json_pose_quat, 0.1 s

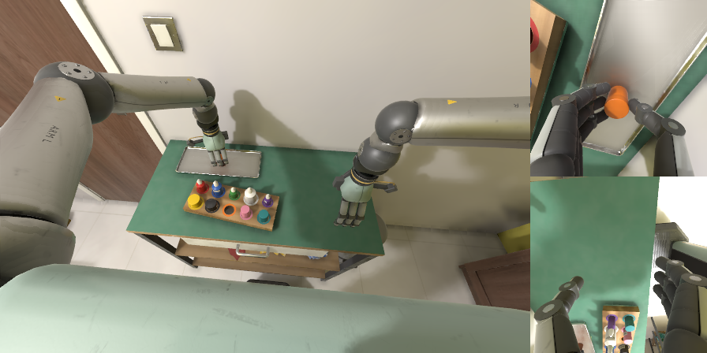R 415 -205 941, -2 0 -100, -100 0 2, 105, tips 0 -62 145, 23 60 147, 0 60 147, -23 60 147. L 636 241 846, 0 -1 -100, 95 33 -1, 30, tips 0 23 144, 23 -20 146, 0 -25 147, -23 -20 146. Base. Head 5 56. Camera 127 6 1492, 55 5 -83, 9 -100 0
{"right": {"position": [0.415, -0.205, 0.941], "rotation": [0.006, 0.708, -0.707, -0.005], "gripper": 0.105, "thumb": [0.000, -0.062, 0.145], "index": [0.023, 0.060, 0.147], "middle": [0.000, 0.060, 0.147], "ring": [-0.023, 0.060, 0.147]}, "left": {"position": [0.636, 0.241, 0.846], "rotation": [0.004, 0.580, 0.814, -0.006], "gripper": 0.030, "thumb": [0.000, 0.023, 0.144], "index": [0.023, -0.020, 0.146], "middle": [0.000, -0.025, 0.147], "ring": [-0.023, -0.020, 0.146]}, "base": [0.000, 0.000, 0.000], "head": [0.088, 0.977]}

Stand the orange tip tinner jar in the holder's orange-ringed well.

{"right": {"gripper": 0.106}, "left": {"position": [0.636, 0.240, 0.848], "gripper": 0.015, "thumb": [0.000, 0.018, 0.142], "middle": [0.000, -0.016, 0.145], "ring": [-0.023, -0.020, 0.145]}}
